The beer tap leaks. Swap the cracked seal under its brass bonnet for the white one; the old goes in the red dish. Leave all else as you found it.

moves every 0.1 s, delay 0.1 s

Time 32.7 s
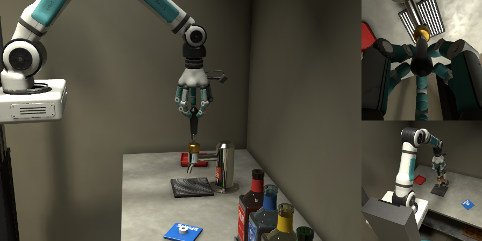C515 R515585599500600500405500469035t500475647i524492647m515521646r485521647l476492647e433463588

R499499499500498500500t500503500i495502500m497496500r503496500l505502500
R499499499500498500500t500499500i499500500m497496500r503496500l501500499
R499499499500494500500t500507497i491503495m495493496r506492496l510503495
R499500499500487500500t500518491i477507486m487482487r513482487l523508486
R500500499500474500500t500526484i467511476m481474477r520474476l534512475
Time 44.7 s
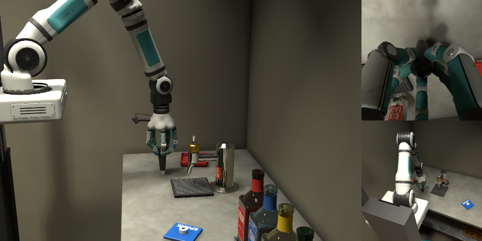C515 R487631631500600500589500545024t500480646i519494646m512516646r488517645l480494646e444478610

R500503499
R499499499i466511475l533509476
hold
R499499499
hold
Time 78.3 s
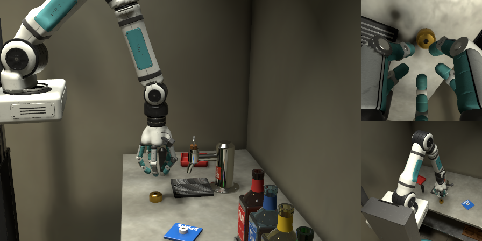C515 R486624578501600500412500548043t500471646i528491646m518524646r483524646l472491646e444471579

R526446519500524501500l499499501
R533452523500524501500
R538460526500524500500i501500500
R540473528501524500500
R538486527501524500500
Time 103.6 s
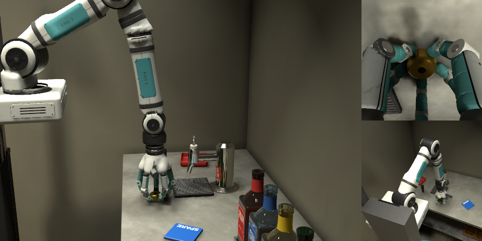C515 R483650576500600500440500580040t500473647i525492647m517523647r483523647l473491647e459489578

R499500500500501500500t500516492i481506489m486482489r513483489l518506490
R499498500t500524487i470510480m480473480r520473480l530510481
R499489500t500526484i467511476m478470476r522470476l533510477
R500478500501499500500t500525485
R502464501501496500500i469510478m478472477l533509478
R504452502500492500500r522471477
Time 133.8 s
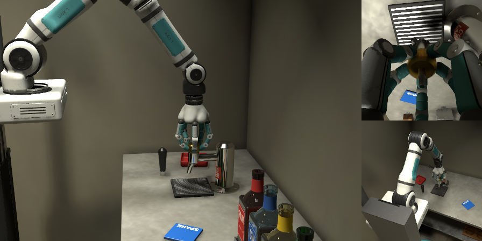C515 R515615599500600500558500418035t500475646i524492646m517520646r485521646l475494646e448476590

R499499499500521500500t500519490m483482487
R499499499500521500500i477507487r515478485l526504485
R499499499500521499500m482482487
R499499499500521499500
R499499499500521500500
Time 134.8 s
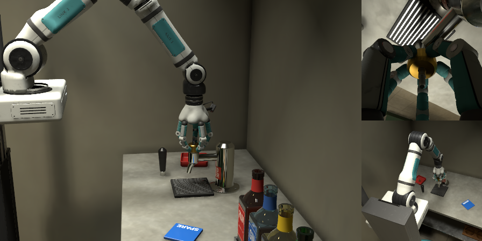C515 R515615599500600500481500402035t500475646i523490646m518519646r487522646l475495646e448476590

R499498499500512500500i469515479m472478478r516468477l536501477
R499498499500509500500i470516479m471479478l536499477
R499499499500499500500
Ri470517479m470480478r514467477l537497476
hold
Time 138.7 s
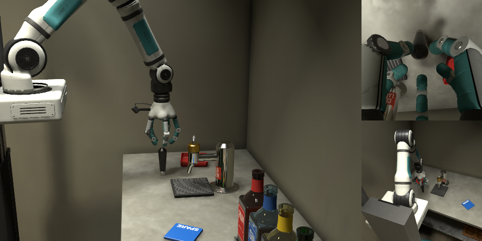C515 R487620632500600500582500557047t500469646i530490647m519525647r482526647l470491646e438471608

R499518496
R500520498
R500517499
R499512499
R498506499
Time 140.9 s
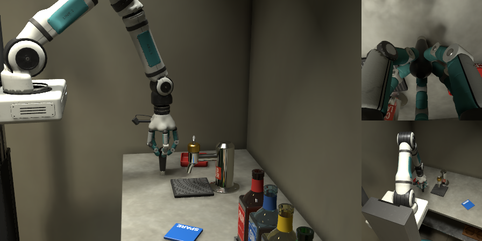C515 R487631631500600500583500555025t500480646i518494646m512516646r487518646l479493646e444478610

R501474496500493500500
R503465494500485500500
R507461491500471500500
R511460487500460500500
R513461484500456500500
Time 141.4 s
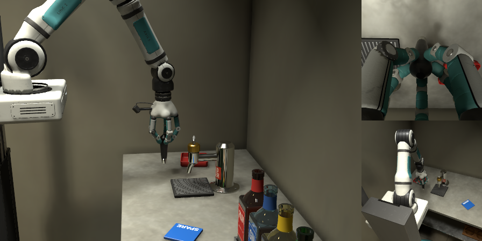C515 R489616629500600500567500574025t500480645i518494646m512516646r488518646l479493646e437469605

R514463483500455500500
R515464481499454500500
R517465480499454500500
R517467479500455500500
R518469478500455500500
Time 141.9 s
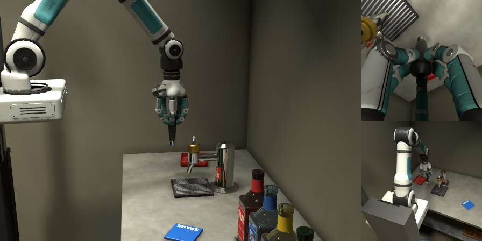C515 R497596619500600500487500599025t500480645i518494646m512516646r488518646l479493646e429461596

R519470477500455500500
R519472478500455500500
R518475478500455500500m479473476r520471476
R518480478500455500500
R517486479500455500500
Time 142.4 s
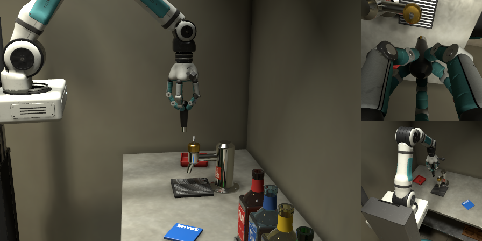C515 R508580607500600500417500555025t500480645i518494646m512516646r487518646l479493646e426459590

R514494482500465499500
R510503486500481499500
R506508492499492500500
R502510497
R499507499
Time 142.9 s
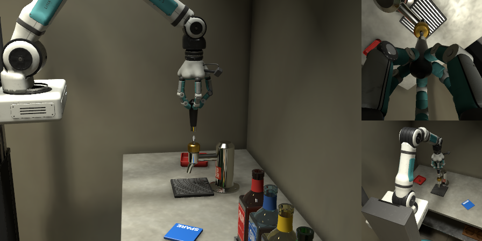C515 R515579599500600500400500506025t500480645i518494646m512516646r487518646l479493646e430461588

hold
hold
Ri467509476m478473476r519471476
hold
R500500500
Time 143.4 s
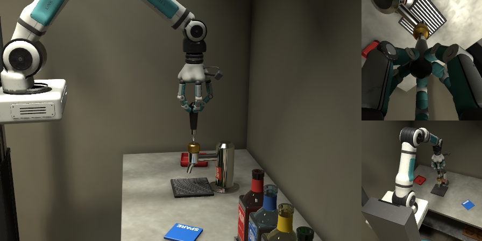C515 R515581599500600499400500506025t500480645i518494646m511516646r487517646l479493646e431462588

hold
R500501499
R499503499
R499504499
R499504499
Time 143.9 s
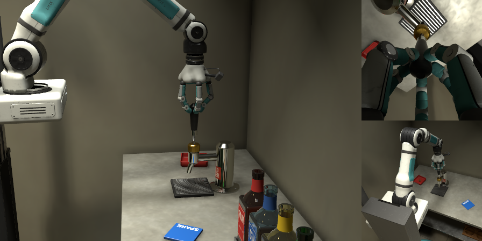C515 R515582599500600499400500506025t500480645i518494646m511516646r487517646l479493646e432462588

R499503499
R499503499
R499504499
R499504499
R499504499
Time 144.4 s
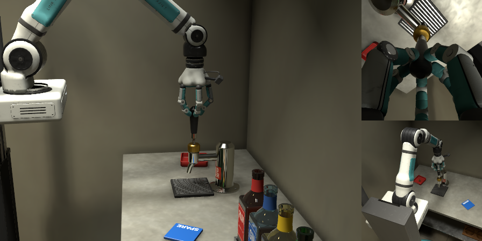C515 R515585599500600499400500506025t500480645i518494646m511516646r487517646l479493646e433463588

R499505501i466511474m479472474r520472476l534511475
R500499500
hold
hold
R499499501
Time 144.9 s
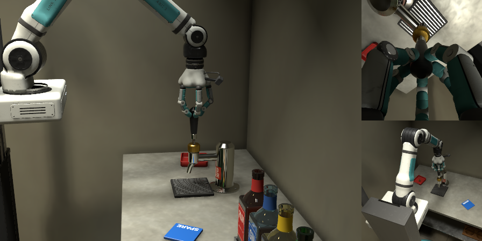C515 R515585599499600499400499506025t500480645i518494646m512516646r488518646l480493646e434463588

hold
hold
R499500501500506499500
R499500500500514499500
R499500500500529500500
R499501500500543500500
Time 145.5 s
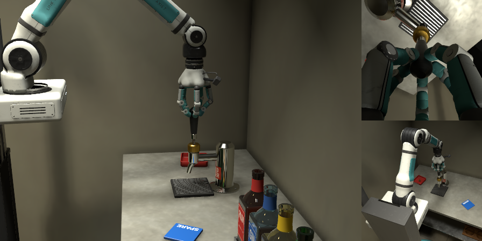C515 R515585599500600499402500521025t500480645i518494646m512515646r488518646l480493646e433463588

R499501500500550500500
R499501500500552500500
R499501500500552499500
R499501500500551499500
R499501500500551500500m478473475r518471476l534510475
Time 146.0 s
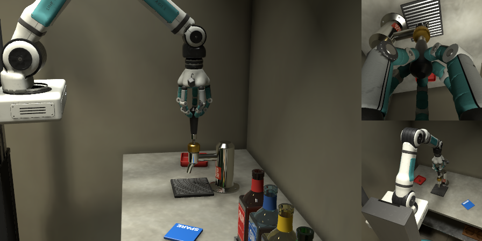C515 R515585599500600500460500592025t500480645i518494646m512515646r488518646l480493646e433463588

R499501500500551500500
R500501500500551500500
R500501500500552500500
R500501500500552500500
R500501500500551500500
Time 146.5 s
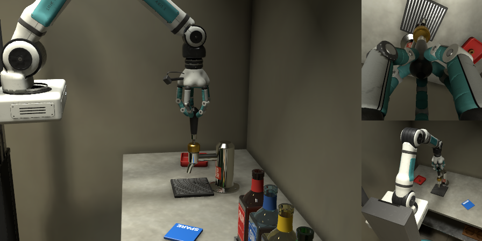C515 R515585599500600499553500585024t500480645i518494646m512515646r488517645l480493646e433463588

R500501499500551500500
R500501499500552500500
R500501499501552500500
R499501499501551499500
R499501499500551500500
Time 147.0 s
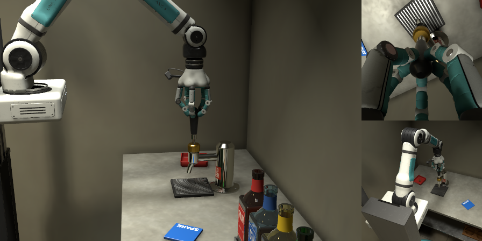C515 R515585599500600500600500504024t500480645i518494646m512516646r488517645l480493646e433463588

R499501499500551500500
R499501499500552500500
R499501499500552500500
R499501499500551500500
R499501499501551500500
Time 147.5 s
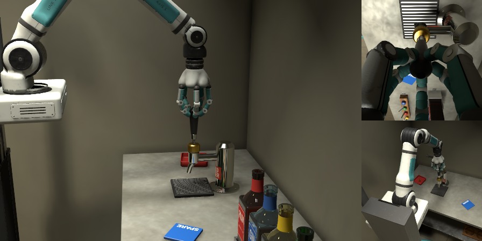C515 R516585599500600499560500420025t500480645i518494646m512516646r487517646l480493646e433463588

R499501499501551500500
R499501499500552500500
R499501499500552500500
R498501499500551500500
R498501499500551499500
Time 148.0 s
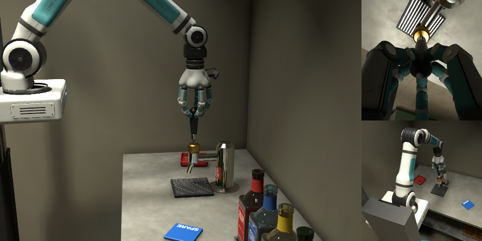C515 R516586599500600500468500405025t500480645i518494646m512516646r487517646l480493646e434463588

R499501500500552499500
R499501500500552500500
R499501500500546500500
R499501500500527500500
R499501500500510500500
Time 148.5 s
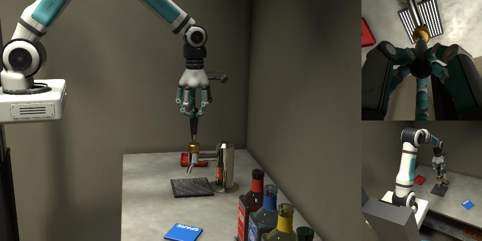C515 R515586599500600500406500465025t500480645i518494646m512516646r488517646l480493646e434463588

hold
Rr519471476l534512475
Rt500517490i475508483m484480484r514478484l525509484
R499500500500499500500t500505497i492502496m495493496r505493496l508503496
R498499500t500499500i500500501m500500501r500500501l500499500
R498499501500498499500i501500500m500500499r500501500
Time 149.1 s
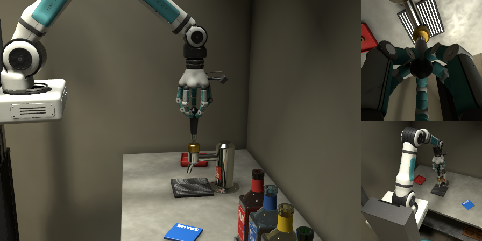C515 R515585599499600500405499469027t500479645i519494647m512517646r487518646l479493646e434463588

R498498501500497499500m500500499l500500499
R499499500500495500500t500500499i500500499m500500499r500500499
R499499500500489500500t500497500i501499499m501502500r498502500l497500500
R499498500500472500500t500496499i502498499m501503499r497503499l496499500
R499498499500455500500t500497500i502498499
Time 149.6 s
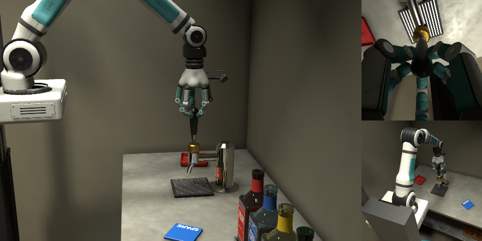C515 R515585599500600499411500454032t500476645i522494647m514519647r486520646l477492646e433463588

R499499499500449500500t500499500m501501500r499500500
R499500499500449500500i502499500m502502500r500500501
R499499499500448500500t500499501i503499501r500500501
R499499499500448501500m501501501l499500501
R499499499500448501500t500499501
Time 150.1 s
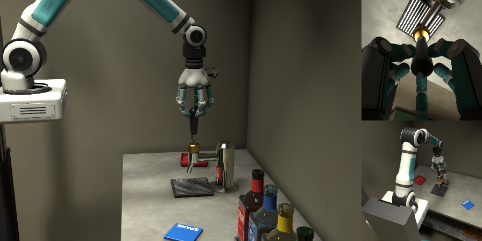C515 R515585599500600499487499401038t500473646i525492646m516522646r484522646l474491646e433463588

R499499499501448500500t500499500i501500500r500501500
R499499499501449500500t500499500
R499499499500449500500
R499500499500448500500
R499500499500448500500m500501500
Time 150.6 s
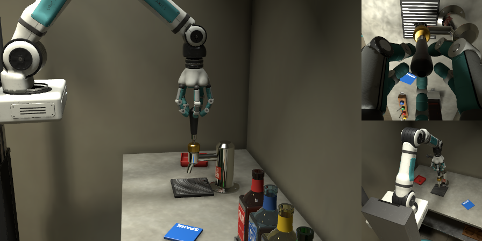C515 R515585599500600500576500435039t500472646i526491647m516522647r484523646l473491647e433463588

R499499499500448500500
R499499499500448500500
R499499499500448500500
R500499499500448500500
R500499499500449500500
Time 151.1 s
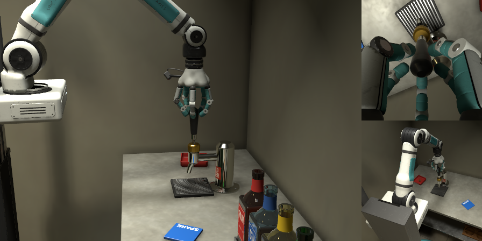C515 R515585599500600500596500528040t500472646i526491647m516523647r484523646l473491647e433463588

R499499499500449500500
R499499499500448500500
R499499499500448500500
R499499499500448500500
R499499499500448500500
